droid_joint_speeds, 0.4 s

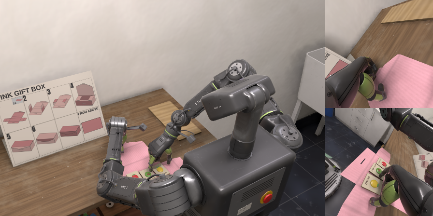R joints 106 16 -140 97 -23 17 112, 423 -14 25, -3 -2 -100, 2 100 -3, 46, tips 15 5 125, 15 88 125, 6 44 74, -10 40 66, -22 39 60. L joints 51 10 -45 63 36 -65 7, 622 56 -2, -6 3 -100, -89 45 6, 26, tips 16 -18 106, 16 -75 107, 6 -43 74, -10 -40 66, -21 -39 59. Torso joints 451. Base. Camera -503 637 1166, 66 -46 -60, -54 -84 5

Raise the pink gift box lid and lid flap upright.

[0.00, 0.00, 0.00, 0.00, 0.00, 0.00, 0.00, 0.50, 0.000, 0.000, 0.000, 0.000, 0.000, 0.000, 0.000, 0.000, 0.000, 0.000, 0.000, 0.000, 0.000, 0.000, 0.000, -0.02, 0.03, -0.02, 0.07, 0.00, -0.01, 0.04, 0.73, 0.000, 0.000, 0.000, 0.000, 0.000, 0.000, 0.000, 0.000, 0.000, 0.000, 0.000, 0.000, 0.000, 0.000, 0.000, 0.000, 0.000, 0.000, 0.000]
